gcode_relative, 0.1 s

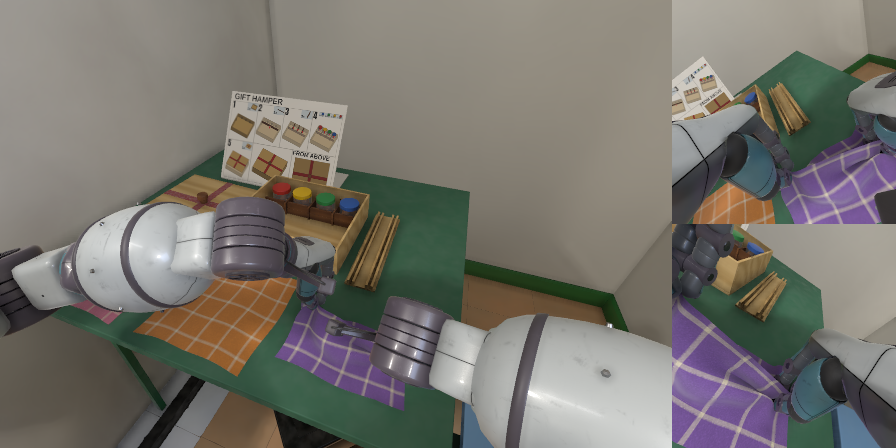R 665 -212 821, -1 0 -100, 99 -15 -1, 0, tips 22 48 154, 37 60 154, 5 62 155. L 675 -46 911, 0 0 -100, -100 9 0, 0, tips 21 -52 151, 30 -68 154, 6 -66 153. Base. Camera 312 -190 1376, 77 22 -60, 29 -96 1

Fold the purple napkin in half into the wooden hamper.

G4 P0
